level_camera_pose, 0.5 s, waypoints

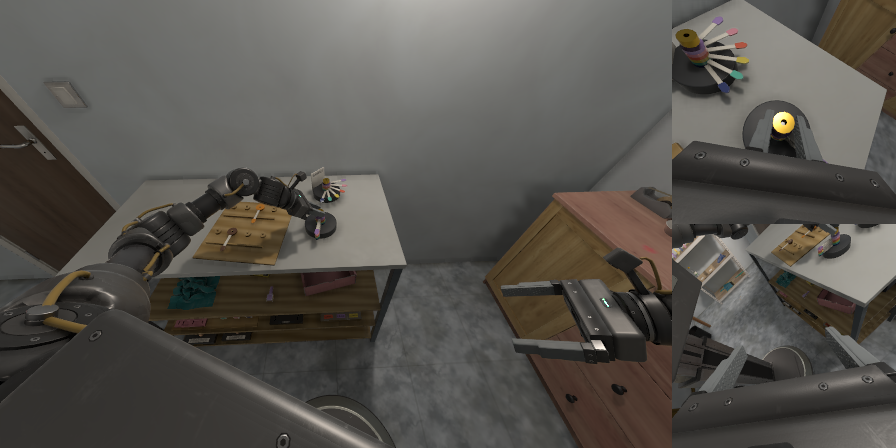R 307 383 156, -79 56 24, 43 24 87, 110. L -61 544 597, 66 67 34, 46 0 -89, 28. Camera 630, 0 72 70, 100 0 0
R577596289421556524543524587110 L485636399566567534546500411028

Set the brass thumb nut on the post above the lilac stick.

L485636399566567534546500411043
